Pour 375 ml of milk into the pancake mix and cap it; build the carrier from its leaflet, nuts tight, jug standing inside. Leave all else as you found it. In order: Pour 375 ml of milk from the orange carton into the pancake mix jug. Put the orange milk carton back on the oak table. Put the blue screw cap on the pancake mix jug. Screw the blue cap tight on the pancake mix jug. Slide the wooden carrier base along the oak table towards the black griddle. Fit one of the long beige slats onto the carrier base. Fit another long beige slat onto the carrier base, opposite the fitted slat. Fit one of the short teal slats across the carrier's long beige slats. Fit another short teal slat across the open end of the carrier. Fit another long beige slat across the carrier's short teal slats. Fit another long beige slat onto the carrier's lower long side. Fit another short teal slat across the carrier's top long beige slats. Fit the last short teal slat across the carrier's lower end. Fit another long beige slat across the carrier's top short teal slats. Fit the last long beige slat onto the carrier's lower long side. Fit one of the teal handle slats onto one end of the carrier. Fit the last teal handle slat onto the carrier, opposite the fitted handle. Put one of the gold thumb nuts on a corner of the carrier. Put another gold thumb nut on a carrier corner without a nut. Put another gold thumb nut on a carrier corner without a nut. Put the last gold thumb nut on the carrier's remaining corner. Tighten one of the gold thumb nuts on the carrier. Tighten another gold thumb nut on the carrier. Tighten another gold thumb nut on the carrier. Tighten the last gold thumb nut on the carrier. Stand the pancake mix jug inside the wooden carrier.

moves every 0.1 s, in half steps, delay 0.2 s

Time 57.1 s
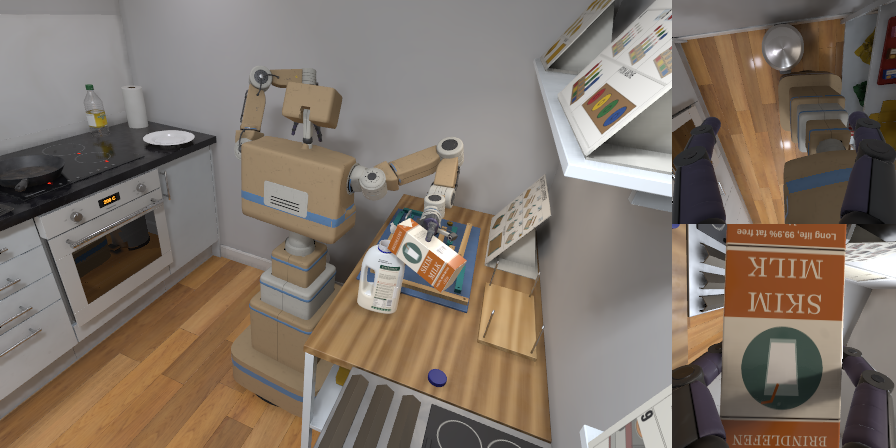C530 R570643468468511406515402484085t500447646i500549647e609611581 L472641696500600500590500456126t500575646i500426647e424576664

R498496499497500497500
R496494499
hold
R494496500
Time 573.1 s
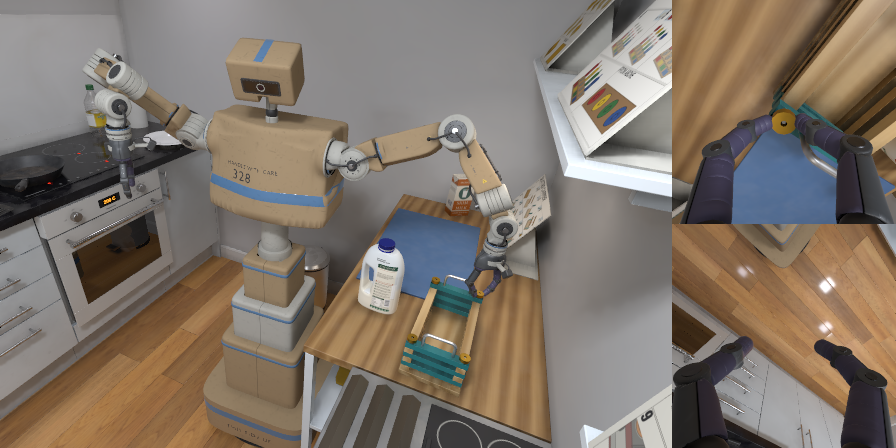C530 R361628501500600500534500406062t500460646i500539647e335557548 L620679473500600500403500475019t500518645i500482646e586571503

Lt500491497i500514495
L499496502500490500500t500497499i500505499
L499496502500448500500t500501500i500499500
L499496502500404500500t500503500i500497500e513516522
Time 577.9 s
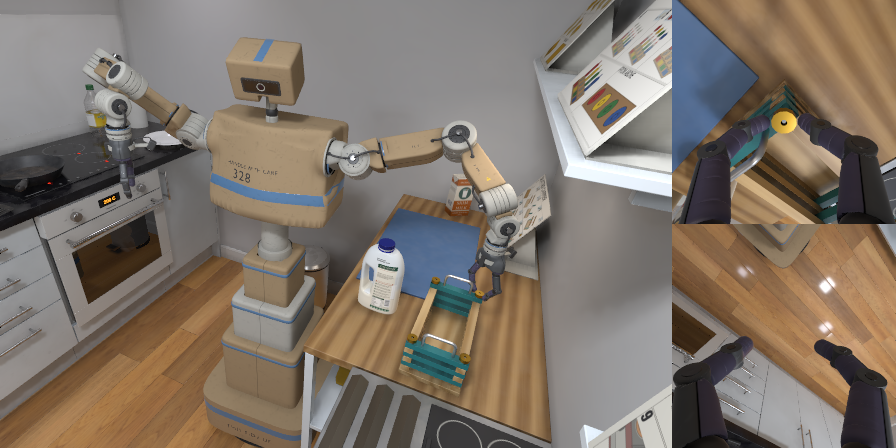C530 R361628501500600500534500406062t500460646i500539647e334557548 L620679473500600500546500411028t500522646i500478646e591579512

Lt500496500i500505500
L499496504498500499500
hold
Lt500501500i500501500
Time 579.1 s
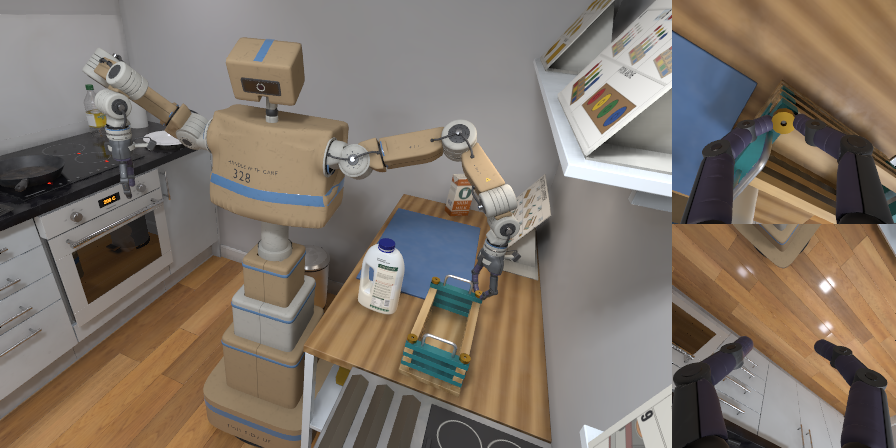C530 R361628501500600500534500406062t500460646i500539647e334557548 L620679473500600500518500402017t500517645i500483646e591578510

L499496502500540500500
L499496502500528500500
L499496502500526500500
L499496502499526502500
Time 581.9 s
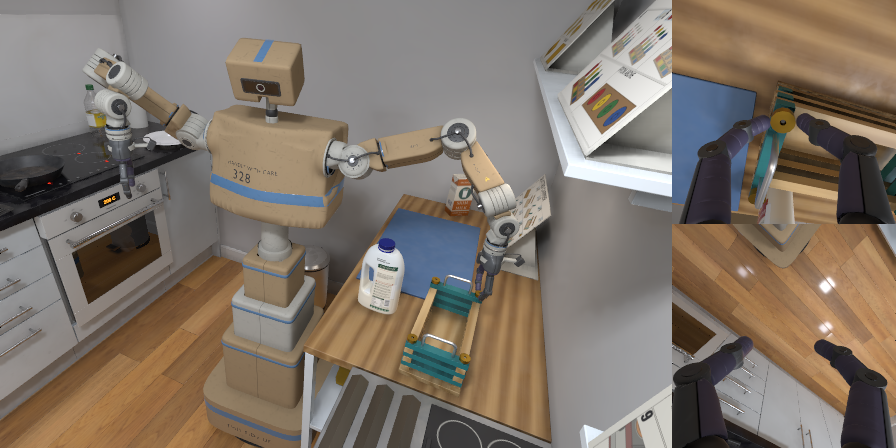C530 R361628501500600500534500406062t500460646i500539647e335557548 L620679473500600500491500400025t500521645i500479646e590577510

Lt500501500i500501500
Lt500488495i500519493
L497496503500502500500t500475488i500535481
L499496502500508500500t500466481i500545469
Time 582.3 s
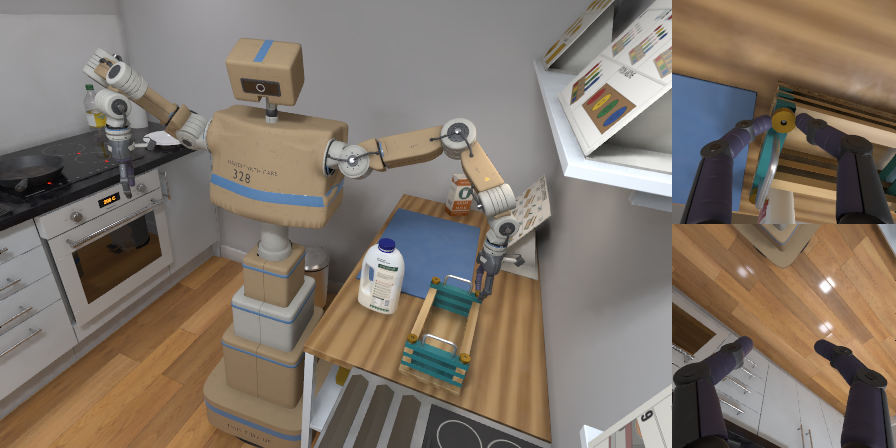C530 R361628501500600500534500406062t500460646i500539647e335557548 L620679473500600500491500400022t500520646i500481647e590577510

L499498502500534500500t500468481i500544470
L497498503500564500500t500468481i500545470
L499496504500582500500
L499496504500584500500t500469482
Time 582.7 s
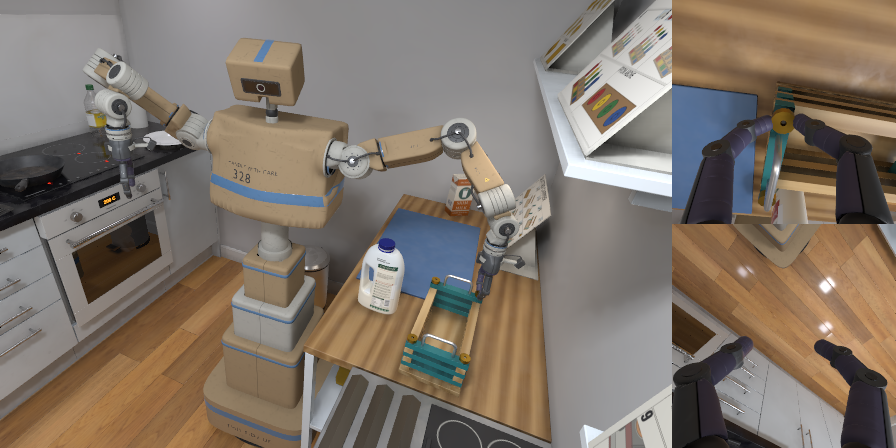C530 R361628501500600500534500406062t500460646i500539647e335557548 L620679473500600500474500403017t500516645i500483646e590576509

L499496504500584500500
L500496503500586500500
L500496503500588500500
L500496503498580499500
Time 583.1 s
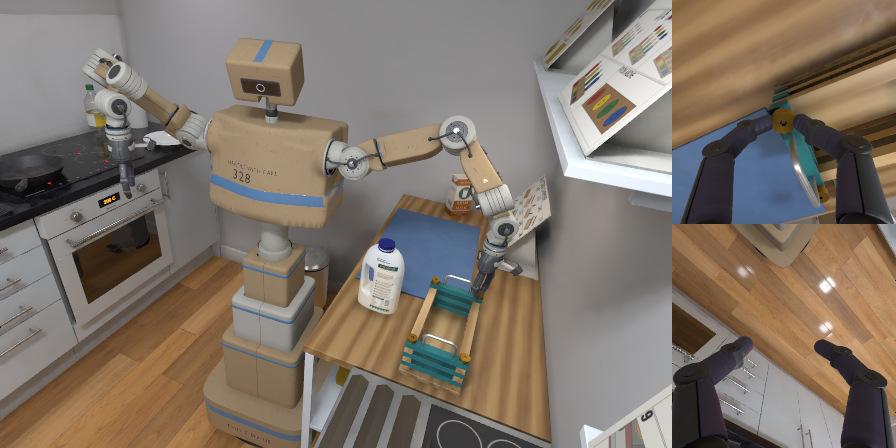C530 R361628501500600500534500406062t500460646i500539647e335557548 L620679473500600500424500435017t500516645i500483646e588574506

L500496503497550500500
L500496503499520502500
L500496503500504500500
hold
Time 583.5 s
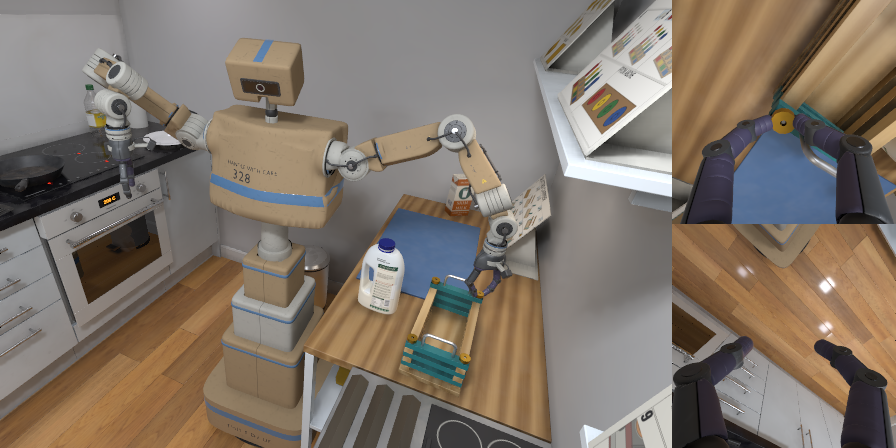C530 R361628501500600500534500406062t500460646i500539647e335557548 L620679473500600500403500475017t500516645i500483646e586571503

hold
Lt500475488i500536480
L500494503500492500500t500491497i500514495
L500494503500454500500t500501500i500499500e508508515
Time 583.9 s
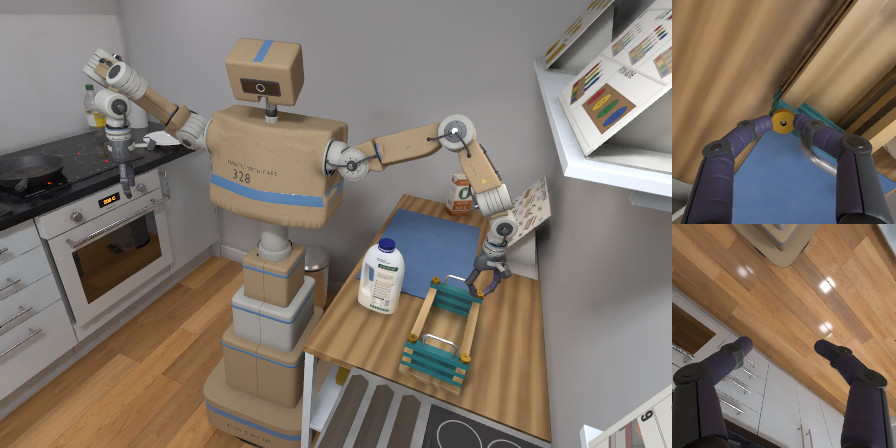C530 R361628501500600500534500406062t500460646i500539647e335557548 L620679473500600500403500475017t500516645i500483646e586571503

L499496502500414500500t500503500i500497500
L497496503500392500500
L497496503500388500500
L499496502500388500500
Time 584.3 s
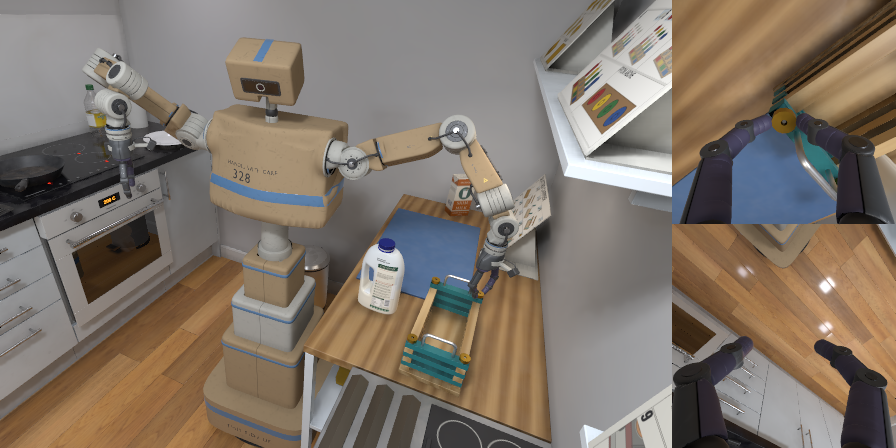C530 R361628501500600500534500406062t500460646i500539647e335557548 L621679473500600500421500438024t500520646i500480646e587573506

L499498502500386500500
L497498503500388500500
L497498503500394500500
L497496503501432498500
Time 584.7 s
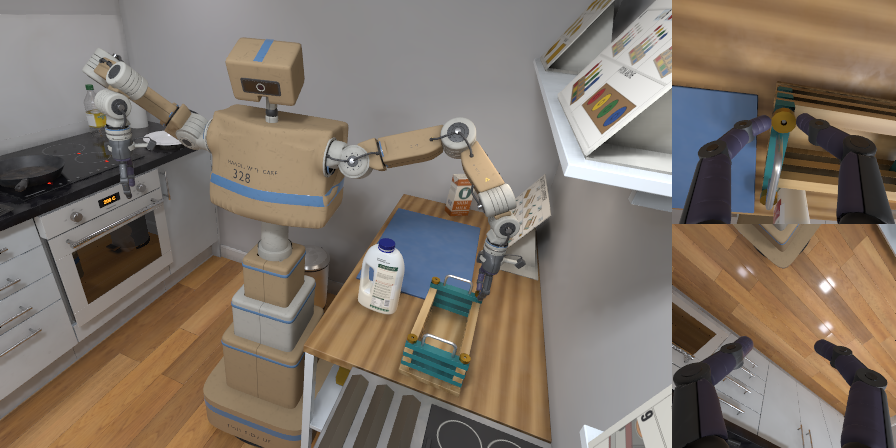C530 R361628501500600500534500406062t500460646i500539647e334557548 L621679473500600500489500401025t500521645i500480646e590576509

hold
L499498502500496500500
Li500499500
hold
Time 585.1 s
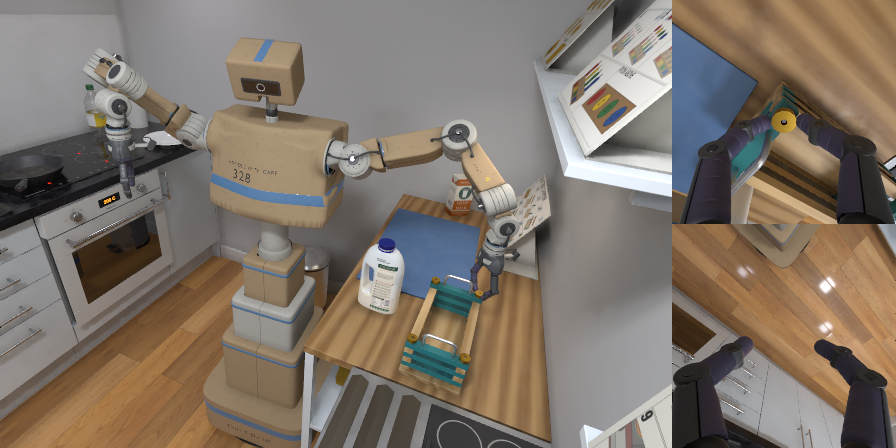C530 R361628501500600500534500406062t500460646i500539647e334557548 L620679473500600500529500404024t500520645i500480646e591578511

Lt500497501i500504501
Li500504501
Lt500496500
L497496503500502500500t500495498i500508497
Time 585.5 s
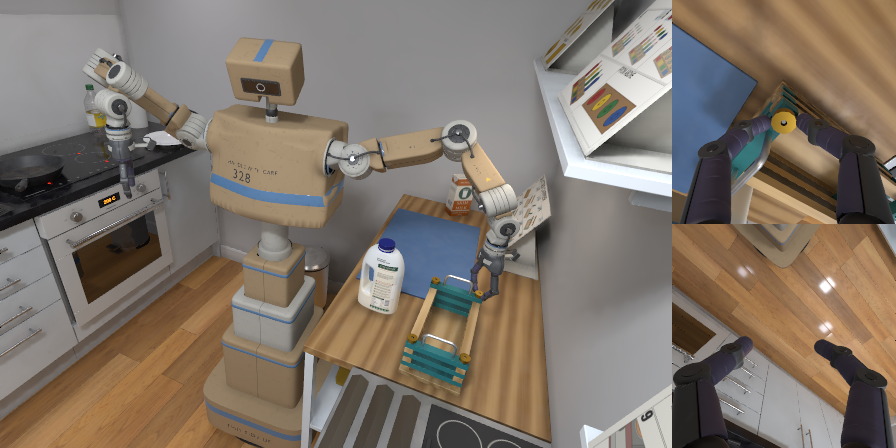C530 R361628501500600500534500406062t500460646i500539647e334557548 L620679473500600500529500404023t500519646i500480647e591578511

Lt500482492i500527487
Lt500471484i500542474
L497496503500504500500t500467481i500545469
L497496503498522499500t500467481
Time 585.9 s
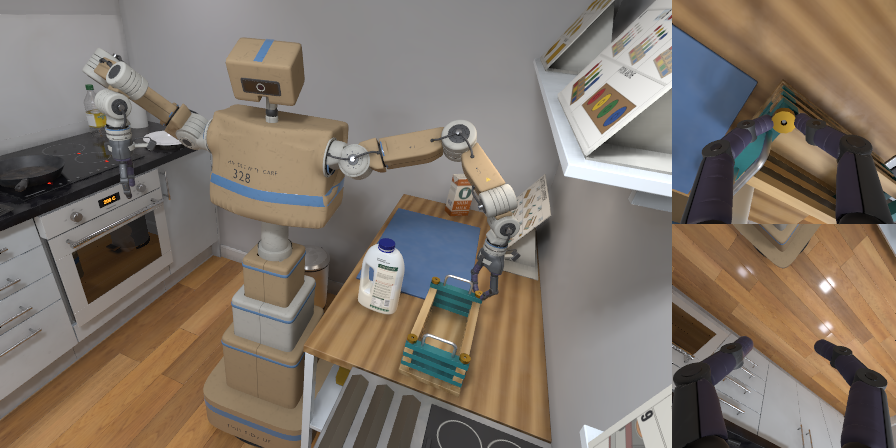C530 R361628501500600500534500406062t500460646i500539647e334557548 L620679473500600500529500404018t500518646i500483646e591578511

L497496503498542499500
L499496504500554500500
L500496503500552500500
L499496502500536500500
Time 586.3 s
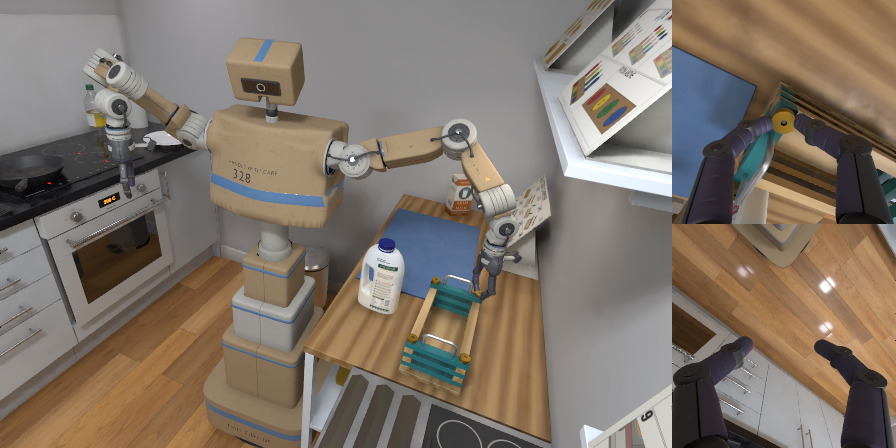C530 R361628501500600500534500406062t500460646i500539647e334557548 L620679473500600500510500400017t500517645i500483646e590577511

hold
hold
hold
Lt500483492i500526488
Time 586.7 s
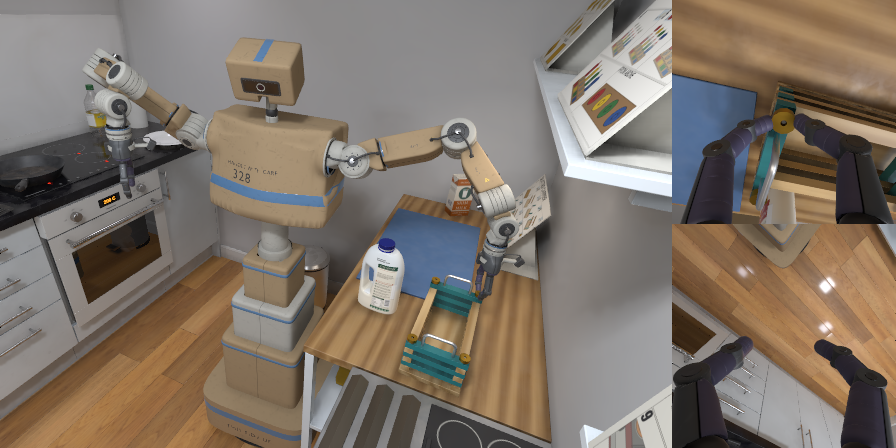C530 R361628501500600500534500406062t500460646i500539647e334557548 L620679473500600500490500401017t500517645i500483646e590576509

L499494504500500500500t500501500i500501500
Lt500502500i500498500
Lt500504500i500496500
Lt500505500i500494500
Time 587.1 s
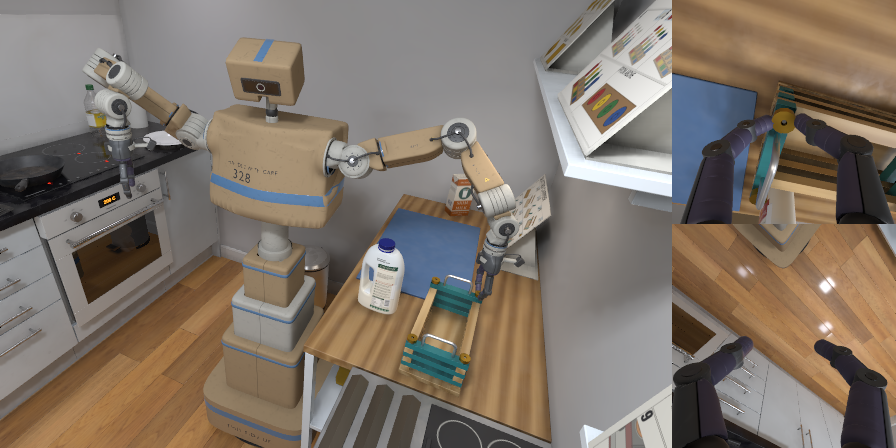C530 R361628501500600500534500406062t500460646i500539647e334557548 L620679473500600500490500400020t500519645i500482646e590576509

Lt500506500i500494500
Lt500503500i500496500
L499492502t500506500i500494500e502504507
L499464502t500516500i500483500
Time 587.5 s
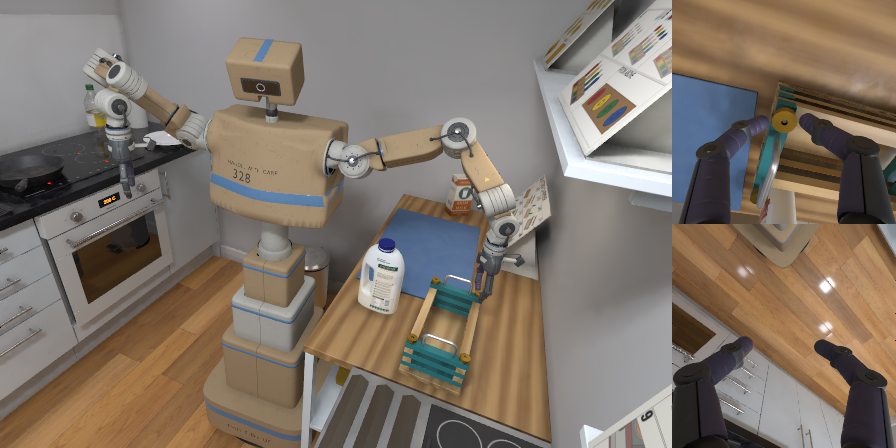C530 R361628501500600500534500406062t500460646i500539647e334557548 L620679473500600500490500401032t500525645i500476646e590576509

L499432502t500528500i500472500
L497414503t500527500i500472500
L497412503t500518500
L497414503
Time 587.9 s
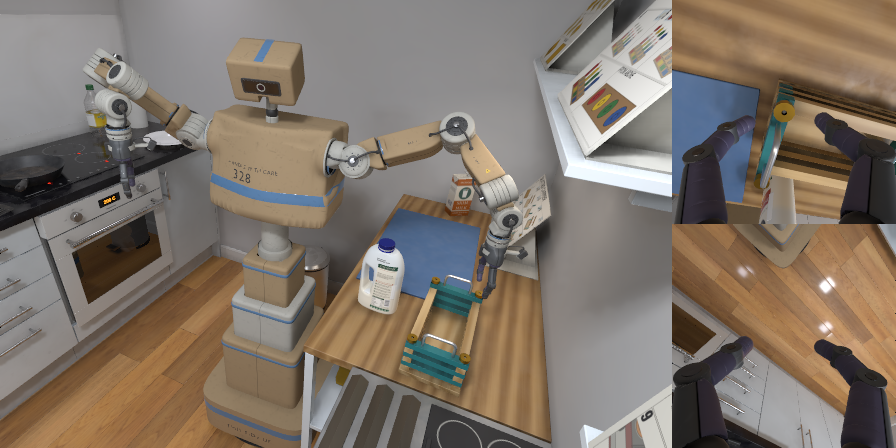C530 R361628501499600500534500406062t500460646i500539647e334557548 L621670473500600500490500401071t500545646i500457647e589573511

L493418502500500503500
L460450508504506514500
L422480513511514525500
L394498518515518536500
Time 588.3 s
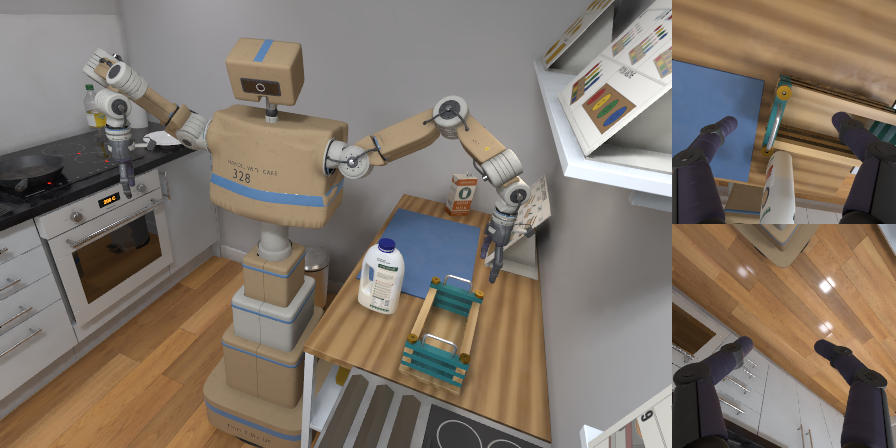C530 R361628501500600500534500406062t500460646i500539647e335557548 L619654473499600500490500401097t500557646i500444647e583563513

L384500520516520540500
L381500520515520541500
L378500521512520542500
L376502521510520545500
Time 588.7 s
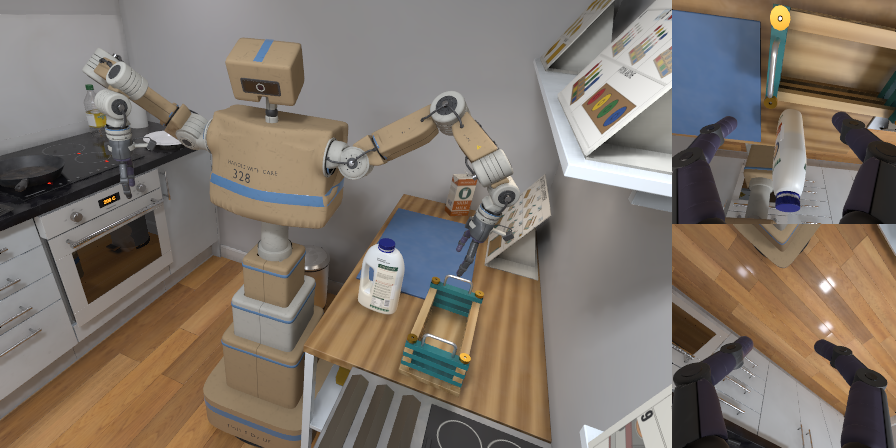C530 R361628501499600500534500406062t500460646i500539647e335557548 L597653477477597512476506403097t500557646i500444647e581560511

L377502522510520545500
L384502520508518543500
L399502517506514539500
L437500510505508525500
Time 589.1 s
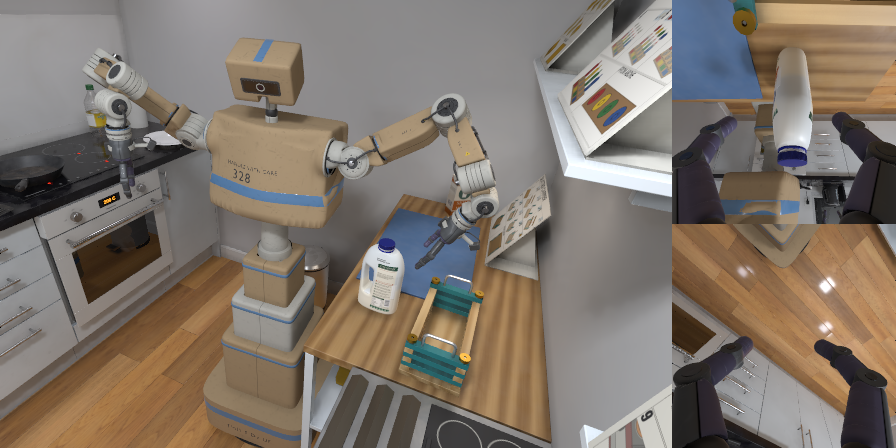C530 R361628501500600500534500406062t500460646i500539647e335557548 L572653481453585524461504408097t500557646i500444647e582562510

hold
L495498503500500503500
hold
hold
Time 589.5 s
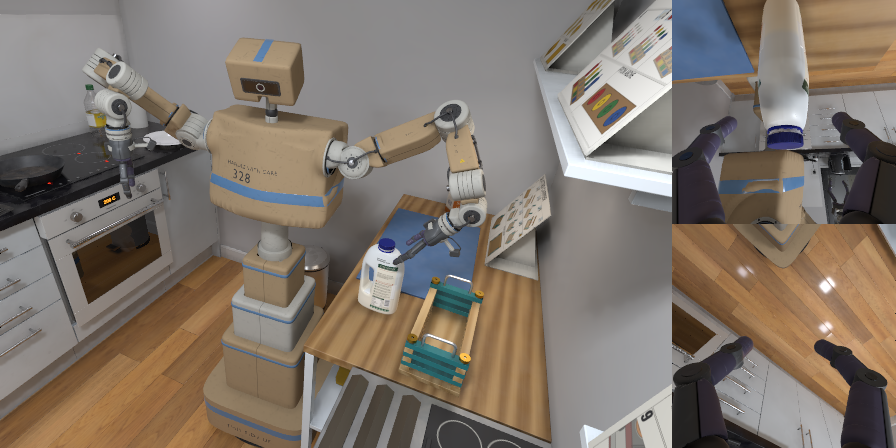C530 R361628501500600500534500406062t500460646i500539647e335557548 L561654482442577528456500410097t500557646i500444647e584566509

hold
hold
L480524512
L461550522
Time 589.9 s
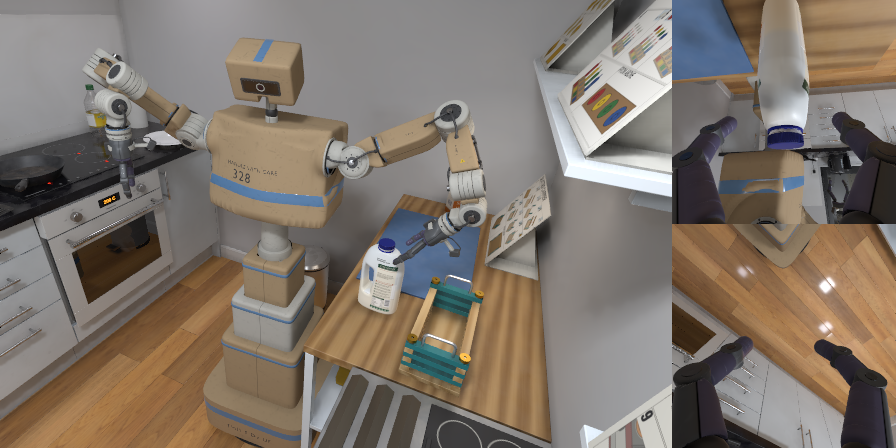C530 R361628501500600500534500406062t500460646i500539647e335557548 L561654482442576528456500410097t500557646i500444647e584566509

L451560527
L453558526
L463542519
L477524512
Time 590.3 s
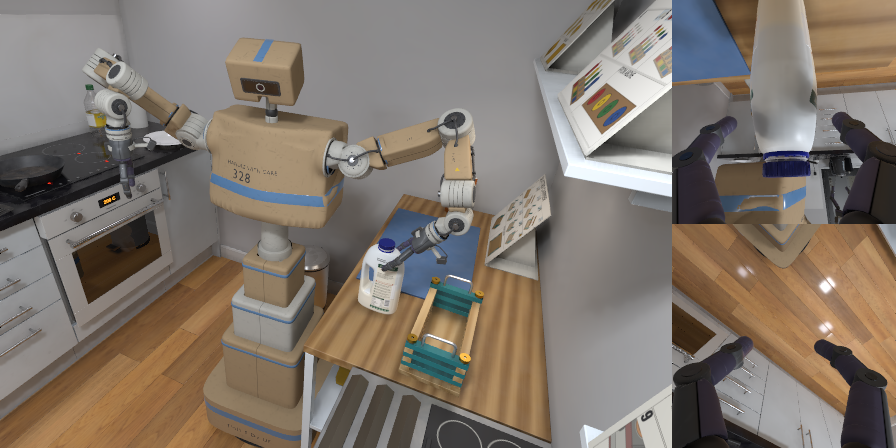C530 R361628501500600500534500406062t500460646i500539647e335557548 L554664486442576529456500410097t500557646i500444647e588571512

L489508507
hold
hold
hold
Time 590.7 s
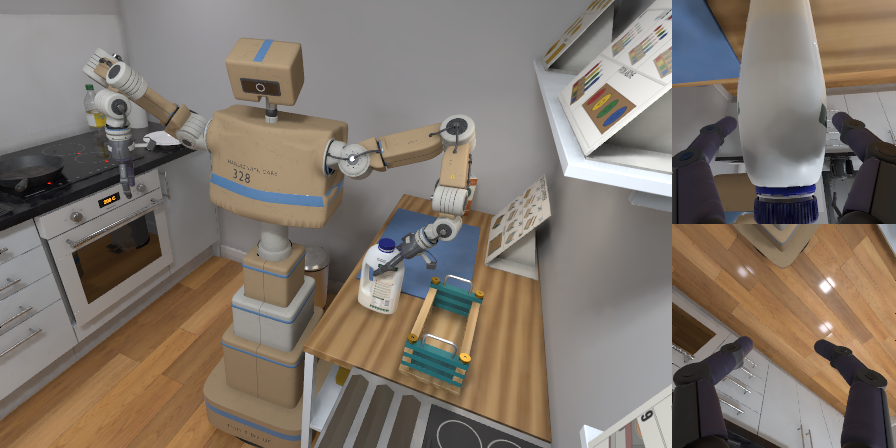C530 R361628501500600500534500406062t500460646i500539647e335557548 L549669488442576528456500410097t500557646i500444647e590575512

Lt500493500i500505500
hold
Li500505500
Li500505500
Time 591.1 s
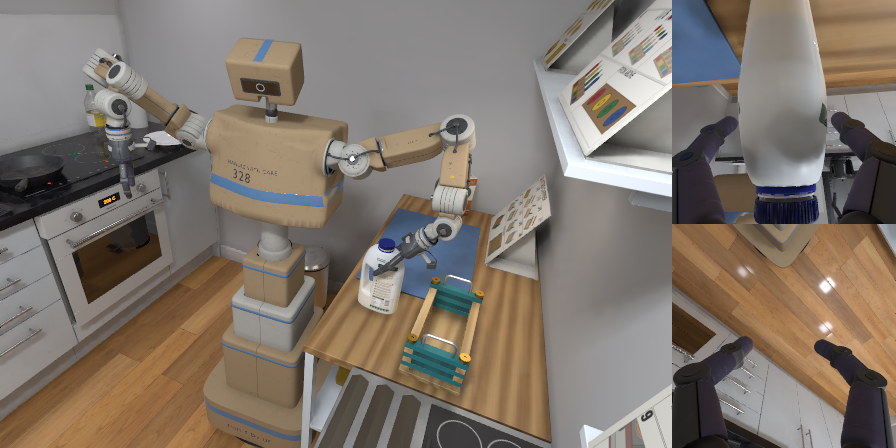C530 R361628501500600500534500406062t500460646i500539647e335557548 L550669488442576528456500410092t500554646i500445647e590575512

Li500505500
Li500505500
Lt500498500i500505500
Lt500497500i500505500
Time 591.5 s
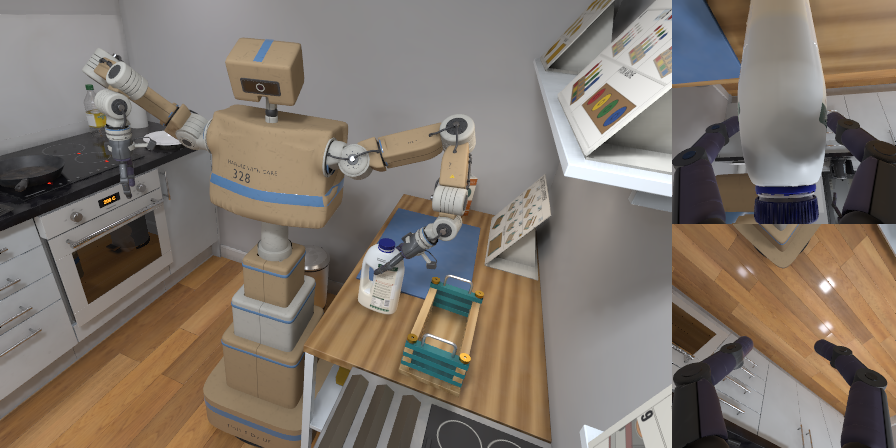C530 R361628501500600500534500406062t500460646i500539647e335557548 L550669488442576528456500410083t500550646i500451646e590575512

Lt500496500i500505500
Lt500496500i500505500
Li500505500
Lt500497500i500501500
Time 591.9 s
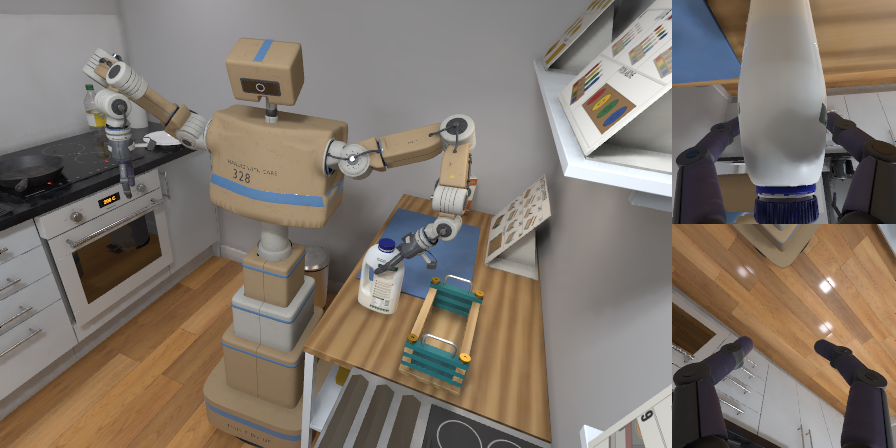C530 R361628501500600500534500406062t500460646i500539647e335557548 L550669488442576528456500410074t500547646i500456646e590575512

Lt500497500i500499500
Lt500495500i500499500
Lt500495500
Li500508500
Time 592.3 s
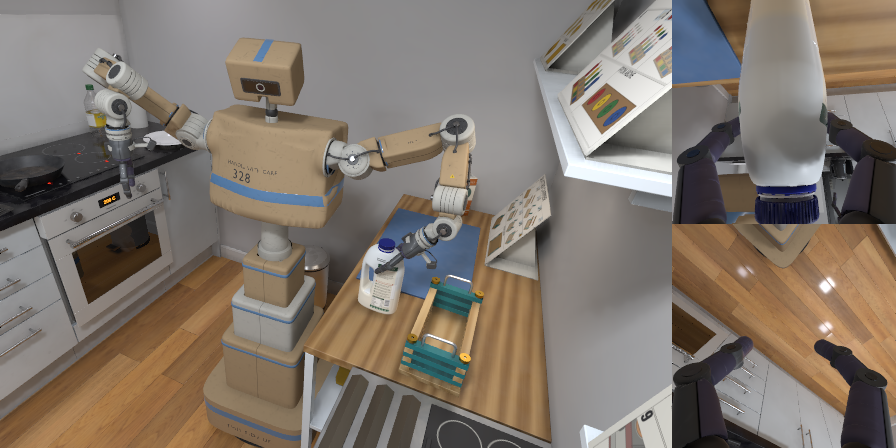C530 R361628501500600500534500406062t500460646i500539647e335557548 L550669488442576528456500410071t500544646i500457647e590575512

Lt500487499i500523497
Lt500477496i500536492
L500482503500498500500t500475495i500537490e501498511
L500456503500496500500t500473493i500538489
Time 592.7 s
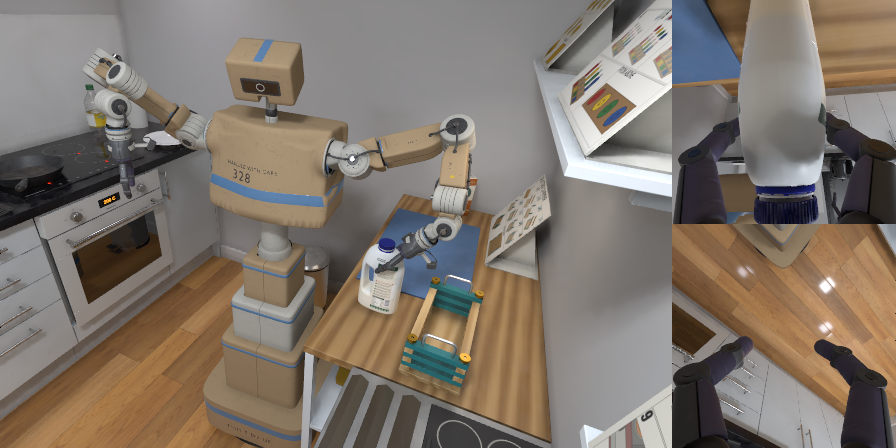C530 R361628501500600500534500406062t500460646i500539647e335557548 L550669488442576528456500410066t500542646i500459647e590575512

L500424503499482502500t500472493i500538488
L503400503500460500500
L511390496500444500500
L523396488500438500500
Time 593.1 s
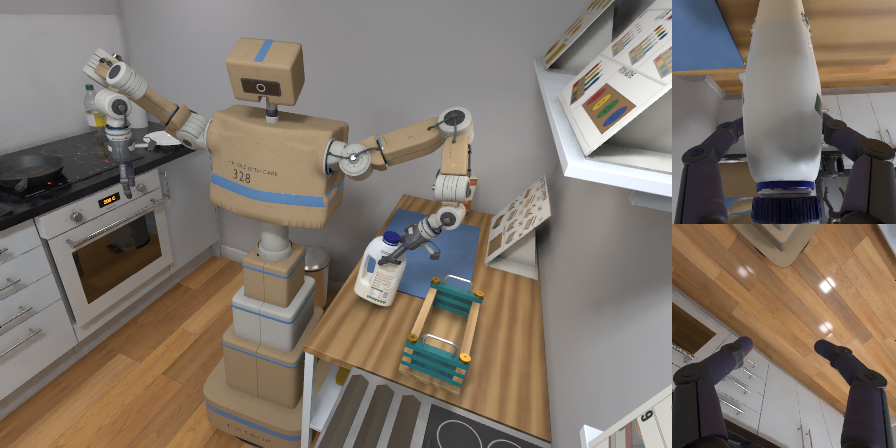C530 R361628501499600500534500406062t500460646i500539647e334557548 L550659488440577523465500407059t500538646i500462647e589572518

L538416470499438502500
L555442452499438502500
L569462440499436502500
L573474438502436501500
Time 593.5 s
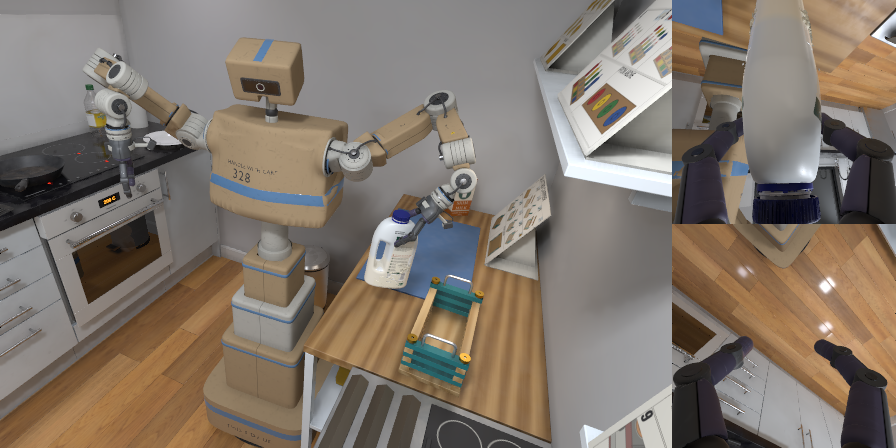C530 R361628501500600500534500406062t500460646i500539647e335557548 L556641483436577495508499400058t500537646i500462647e582565539

L574476439500436500500
L571476440498438499500
L571478437498436499500
L568480437498438499500
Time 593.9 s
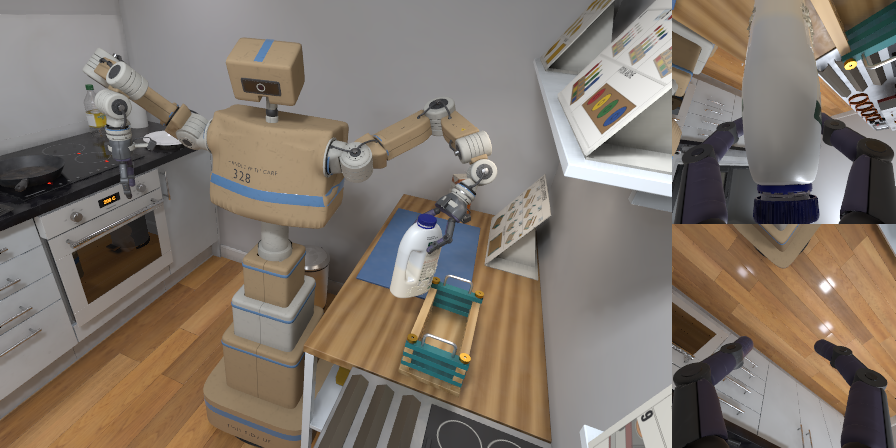C530 R361628501500600500534500406062t500460646i500539647e335557548 L571636469444577467551500414058t500537646i500462647e584571545

L570480436498436499500
L569482440498438499500
L553484453498452499500
L526488478498476499500
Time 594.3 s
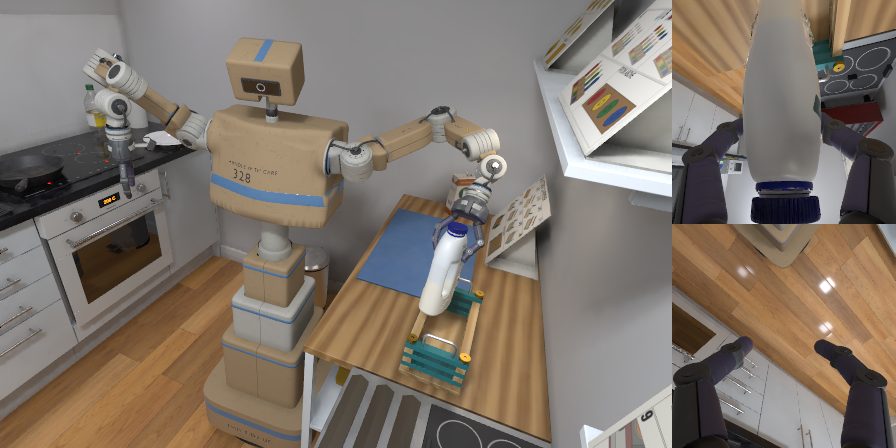C530 R361628501500600500534500406062t500460646i500539647e334557548 L587634454464576447583501445058t500537646i500462647e586576545

hold
hold
L497494503500500497500
hold
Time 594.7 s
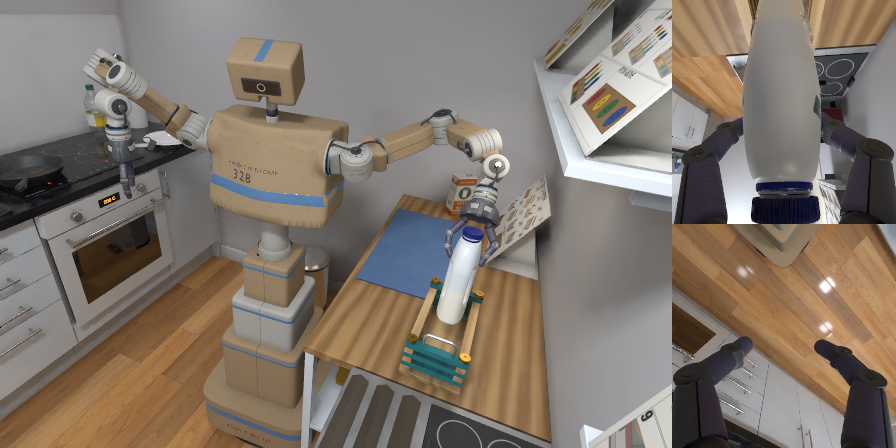C530 R361628501500600500534500406062t500460646i500539647e334557548 L592633449473576441591501459058t500537646i500462647e587578544

hold
L498510506505500497500
L498532506509500495500
L498560506508500496500
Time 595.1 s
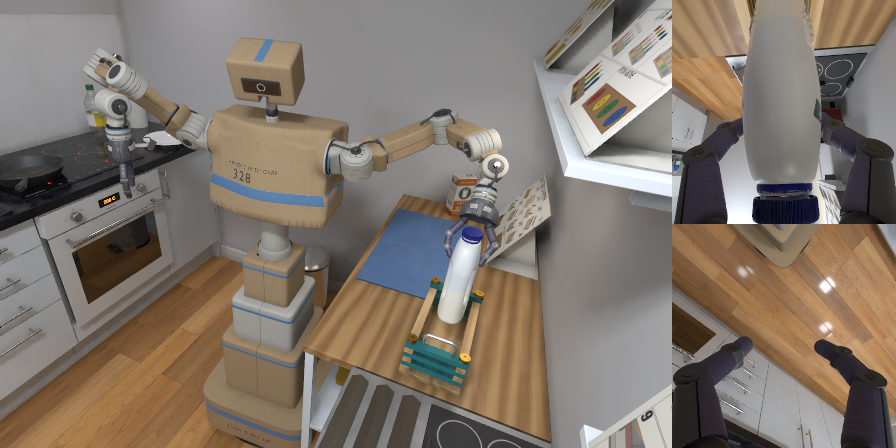C530 R361628501500600500534500406062t500460646i500539647e334557548 L592633449474577442591500459058t500537646i500462647e587577543

L499578504
L499584504
L499576504
L496564505
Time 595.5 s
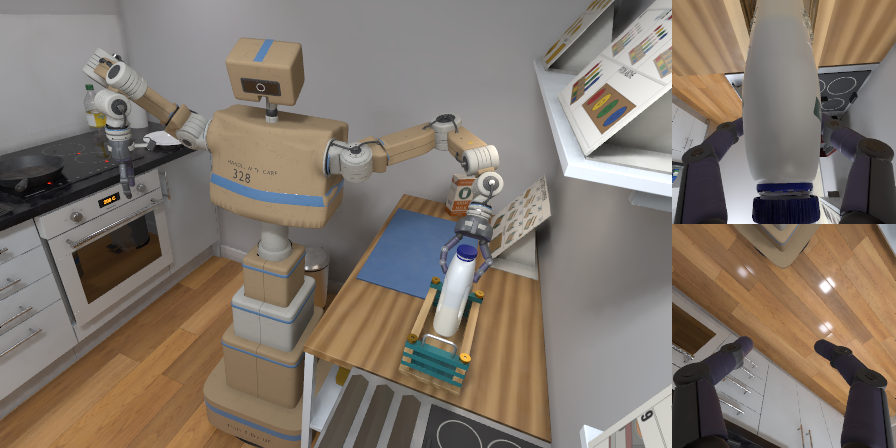C530 R361628501500600500534500406062t500460646i500539647e334557548 L592648449475580445591500459058t500537646i500462647e589581541

L497550503
L499534504
L500520506
L499510504
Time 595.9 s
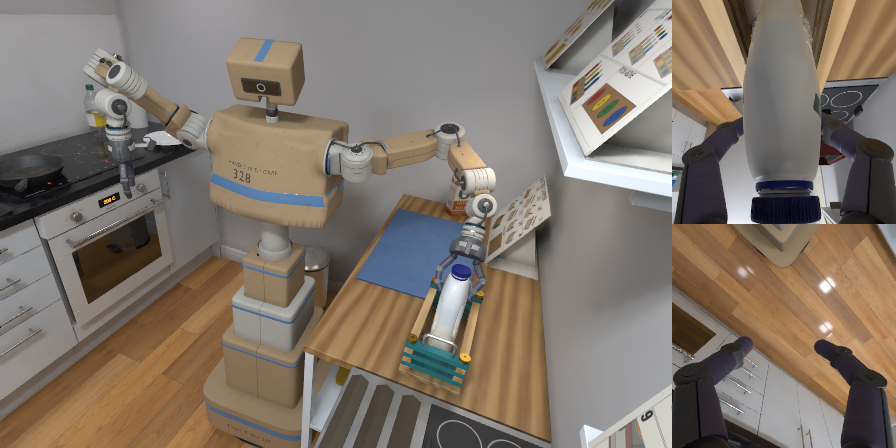C530 R361628501500600500534500406062t500460646i500539647e334557548 L592662449475580445591500459058t500537646i500462647e592587539

L499506504
L499502504501500498500
hold
hold
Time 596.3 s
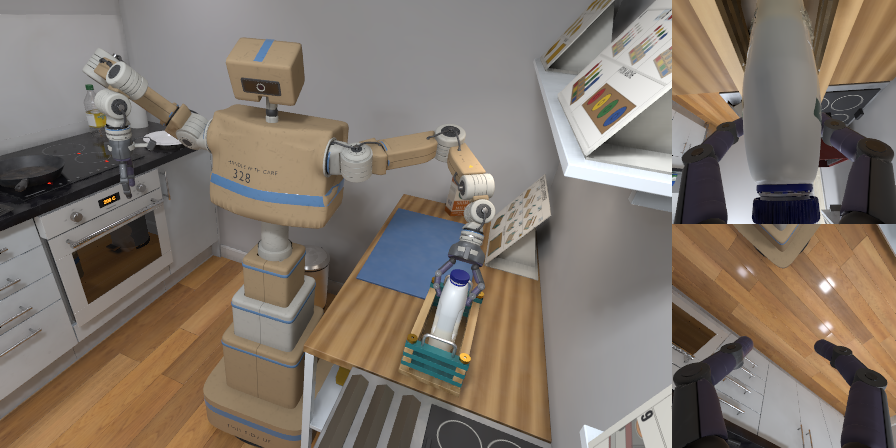C530 R361628501500600500534500406062t500460646i500539647e334557548 L592665449476580445591500459058t500537646i500462646e592589539

hold
L499494504500500500500
hold
hold
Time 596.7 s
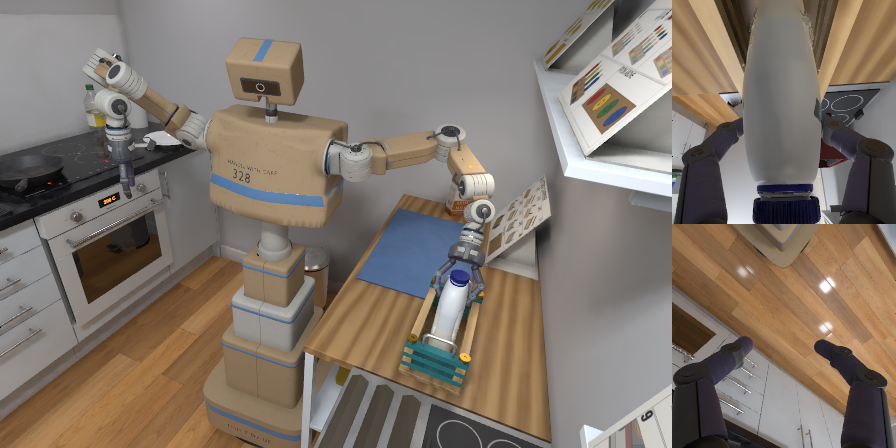C530 R361628501500600500534500406062t500460646i500539647e335557548 L592665449476580445591500459058t500537646i500463646e592589538

hold
L499492504
hold
hold
